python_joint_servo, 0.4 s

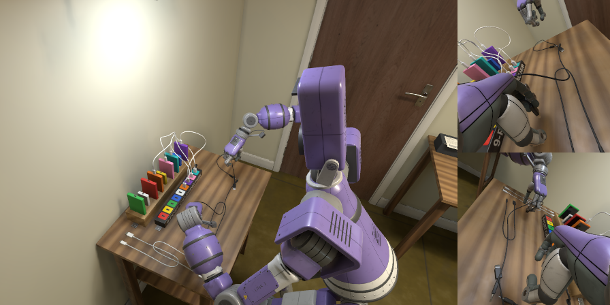R joints 97 75 -81 104 113 -53 -54, 459 -266 119, 1 3 -100, 34 94 4, 16, tips 17 25 106, 17 69 108, 7 43 74, -10 41 65. L joints 55 29 -31 106 60 -75 -26, 478 58 60, 0 -8 -100, -41 91 -8, 41, tips 15 -19 124, 24 -75 125, 6 -75 125, -10 -40 66. Torso joints 400. Base. Camera 175 666 1049, 24 -71 -66, -92 -38 8
right.servo_j([1.690, 1.311, -1.409, 1.808, 1.974, -0.923, -0.950])
right.gripper.move(0.016)
right.move_thumb(0.017, 0.025, 0.106)
right.move_index(0.017, 0.069, 0.108)
right.move_middle(0.007, 0.043, 0.074)
right.move_ring(-0.010, 0.041, 0.065)
left.servo_j([0.960, 0.500, -0.544, 1.848, 1.052, -1.311, -0.460])
left.gripper.move(0.041)
left.move_thumb(0.015, -0.019, 0.124)
left.move_index(0.024, -0.075, 0.125)
left.move_middle(0.006, -0.075, 0.125)
left.move_ring(-0.010, -0.040, 0.066)
torso.move(0.400)
base.move(0.000, 0.000, 0.000)

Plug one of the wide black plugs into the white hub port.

right.move_index(0.017, 0.069, 0.107)
right.move_middle(0.007, 0.044, 0.074)
left.servo_j([0.960, 0.511, -0.564, 1.879, 0.993, -1.331, -0.420])
left.gripper.move(0.040)
left.move_index(0.022, -0.075, 0.126)
left.move_middle(0.008, -0.074, 0.125)
